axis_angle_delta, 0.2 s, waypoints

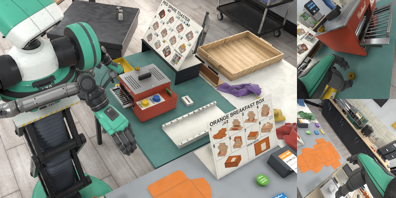R 481 87 521, 0 0 -100, 94 34 0, 96, tips 15 -12 123, 21 106 124, 4 106 125, -13 107 122, -28 104 102. L -255 523 47, 2 -1 -100, -69 -73 0, 36, tips 15 -21 125, 24 -72 126, 7 -72 126, -10 -40 66, -21 -39 59. Base. Camera 1060 -255 1320, -58 45 -68, 58 81 4

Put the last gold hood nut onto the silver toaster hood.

right position: 0.0 0.0 0.0
left position: -0.1 0.0 -0.1; rotation: 0.04 1.00 0.00 0.5; gripper: 3.6; thumb: 0.0 0.0 0.0; index: 0.0 0.0 0.0; middle: 0.0 0.0 0.0; ring: 0.0 0.0 0.0; little: 0.0 0.0 -0.1
base: 0.0 0.0 0.0
